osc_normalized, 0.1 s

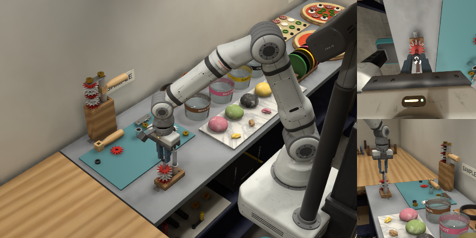R 401 315 134, -1 0 -100, 100 2 -1, 21. Base. Camera -379 1094 1190, 53 -58 -63, -74 -68 0

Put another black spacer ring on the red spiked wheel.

[0.001, 0.000, -0.045, 0.000, 0.000, 0.000, 0.72, 0.000, 0.000, 0.000]
